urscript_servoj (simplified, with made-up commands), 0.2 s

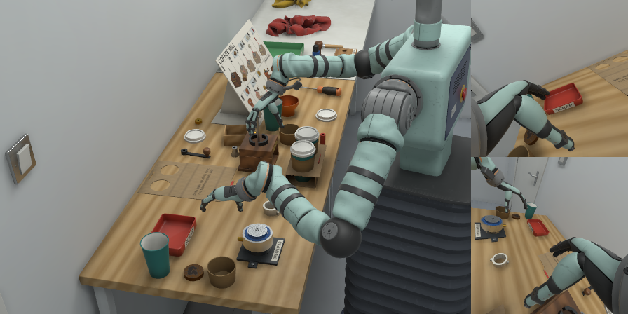R joints 47 30 -42 94 87 -77 33, 462 -7 205, -23 21 -95, 67 74 0, 81, tips 13 -11 103, 18 89 104, 4 89 105. L joints 0 51 -19 119 26 -67 98, 437 323 137, 33 -23 -92, -85 -49 -18, 81, tips 13 10 103, 18 -89 104, 3 -89 105. Torso joints 358. Base. Camera -322 1490 1182, 44 -72 -54, -87 -48 -6
right: servoj([0.8229, 0.5250, -0.7373, 1.6491, 1.5196, -1.3466, 0.5825])
right: rq_move(0)
right: set_thumb([0.013, -0.011, 0.103])
right: set_index([0.018, 0.089, 0.104])
right: set_middle([0.004, 0.089, 0.105])
left: servoj([-0.0002, 0.8876, -0.3300, 2.0787, 0.4589, -1.1695, 1.7136])
left: rq_move(0)
left: set_thumb([0.013, 0.010, 0.103])
left: set_index([0.018, -0.089, 0.104])
left: set_middle([0.003, -0.089, 0.105])
set_torso([0.358])
set_base([0.000, 0.000, 0.0000])

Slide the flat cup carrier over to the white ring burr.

left: servoj([0.0791, 0.9385, -0.3961, 2.0645, 0.5270, -1.0963, 1.5896])
left: rq_move(1)
left: set_thumb([0.012, 0.010, 0.103])
left: set_middle([0.003, -0.090, 0.105])
set_base([0.000, 0.000, -0.0002])
